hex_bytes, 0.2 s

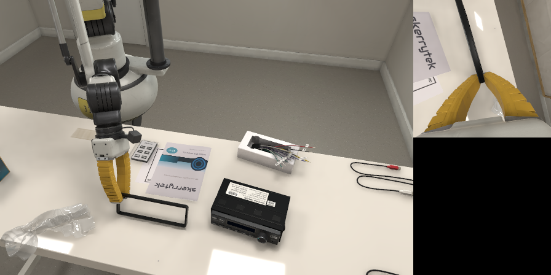R -224 653 478, 9 85 -51, -29 -47 -83, 8. Camera 694, 0 68 74, 100 0 0

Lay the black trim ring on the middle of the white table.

7FD7FF7FB80480D7E9B78
